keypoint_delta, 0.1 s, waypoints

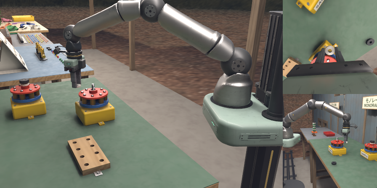R -294 387 1164, -1 100 0, 24 0 97, 32. Base. Camera 527, 0 35 94, 100 0 0

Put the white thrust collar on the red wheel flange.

R535468477508500531492500469 B500500500
